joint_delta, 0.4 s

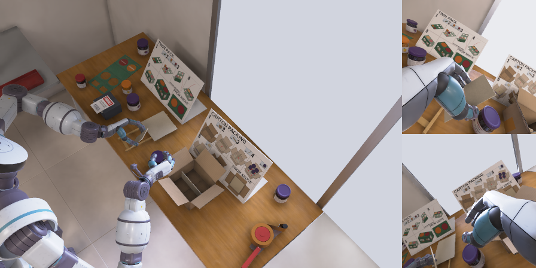R joints 46 43 -20 131 25 -60 100, 705 -142 241, 44 75 -49, 86 -50 1, 26, tips 21 35 154, 30 81 154, 6 82 154. L joints 76 53 -72 125 2 -55 141, 715 62 149, 45 -74 -51, -86 -52 0, 66, tips 22 -14 153, 30 -101 154, 6 -100 154. Torso joints 435. Base. Camera 244 -902 1828, 37 39 -84, 77 -63 5

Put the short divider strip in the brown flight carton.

R502500499499503499499499t500500500i500500500m500500500 L396430592496381474626485t500495500i500503500m500501500 T499
